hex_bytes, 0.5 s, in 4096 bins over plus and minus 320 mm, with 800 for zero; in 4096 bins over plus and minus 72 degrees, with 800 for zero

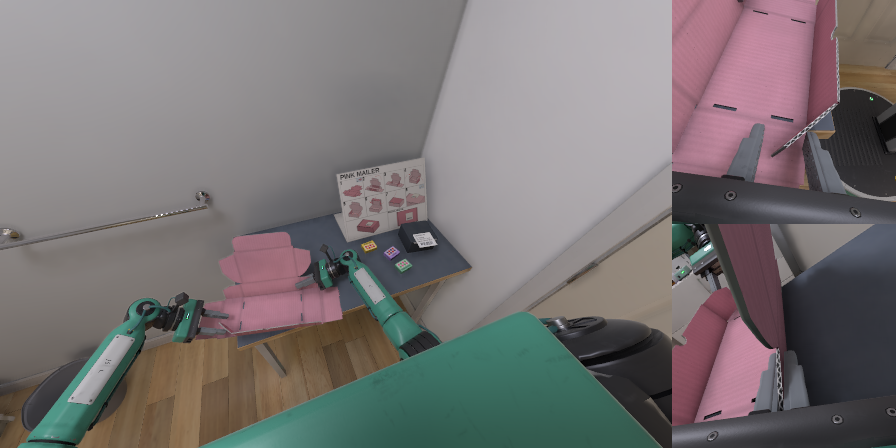R -135 747 418, -91 32 -25, -14 34 93, 2. L -361 737 271, 77 63 12, 17 -1 -99, 38. Base. Camera 1557, 0 72 70, 100 0 0

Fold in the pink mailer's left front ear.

7FF8017FE800800800FF48FF7B18FA800800800A6B800800800
